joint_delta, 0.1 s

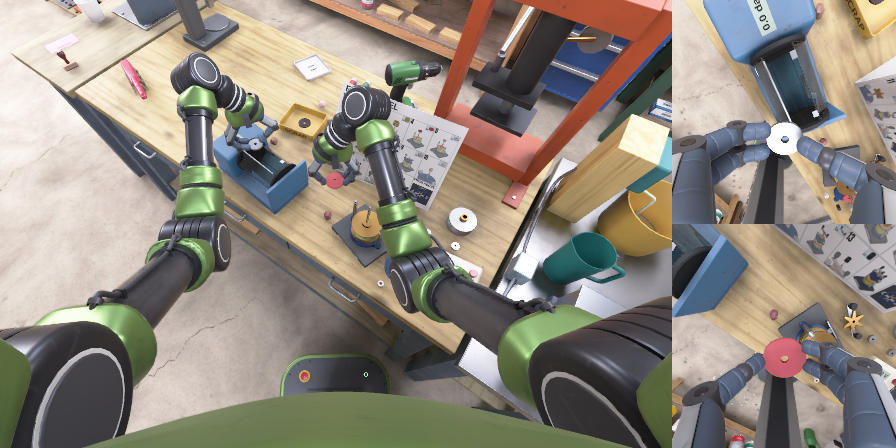R joints -17 26 91 39 -105 114, 573 -12 1131, 1 -3 -100, 11 -99 3, 38, tips 0 -28 145, 12 26 146, -12 27 146. L joints 5 36 75 39 -98 114, 684 197 1141, 0 0 -100, 31 -95 0, 24, tips 0 21 128, 12 -20 131, -12 -21 130. Torso joints 816. Base. Camera 96 -7 1802, 46 -1 -89, -2 -100 0

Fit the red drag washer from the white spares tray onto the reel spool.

R498503493498503499485t500515496i500489497m500486496 L502503493502502497485t500493497i500506498m500506498 B473474475
